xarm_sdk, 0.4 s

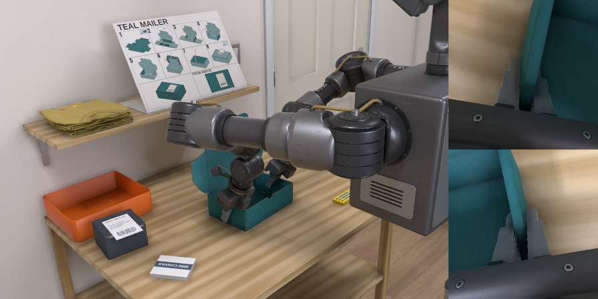R 598 -54 44, 50 5 -86, 10 -99 0, 10. L 566 169 23, 43 5 -90, 11 -99 -1, 9. Camera -369 898 714, 73 -57 -37, -63 -77 -6
right.set_servo_cartesian([598.0, -54.1, 44.5, 179.9, -30.3, 5.9])
right.set_gripper_position(75)
left.set_servo_cartesian([566.0, 168.7, 23.0, -179.6, -25.8, 6.2])
left.set_gripper_position(70)

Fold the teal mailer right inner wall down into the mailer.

right.set_servo_cartesian([597.9, -53.7, 28.1, 179.9, -30.2, 5.5])
right.set_gripper_position(65)
left.set_servo_cartesian([566.8, 168.7, 21.8, -179.5, -26.8, 5.9])
left.set_gripper_position(0)
